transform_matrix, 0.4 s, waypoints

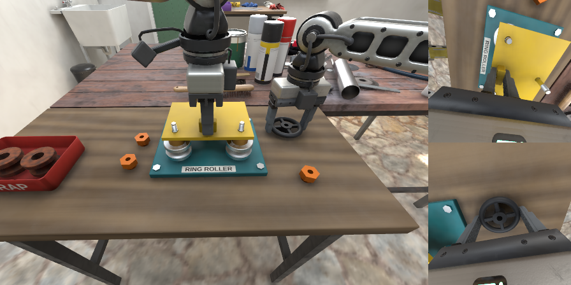R 485 -187 819, 0 0 -100, 11 -99 0, 83. L 391 12 895, 0 0 -100, 100 2 0, 16. Base. Head 0 43. Camera 123 0 1099, 73 0 -68, 0 -100 0
right matrix: 0.993 0.115 -0.002 0.485 0.115 -0.993 0.001 -0.187 -0.001 -0.002 -1.000 0.819; gripper: 0.083
left matrix: -0.017 1.000 0.003 0.391 1.000 0.017 0.000 0.012 0.000 0.003 -1.000 0.895; gripper: 0.016
base: 0.000 0.000 0.000
head: -0.001 0.752

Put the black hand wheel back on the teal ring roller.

right matrix: 0.993 0.115 0.000 0.485 0.115 -0.993 0.001 -0.187 0.000 -0.002 -1.000 0.824; gripper: 0.073
left matrix: -0.015 1.000 0.015 0.391 1.000 0.015 0.000 0.012 0.000 0.015 -1.000 0.898; gripper: 0.000
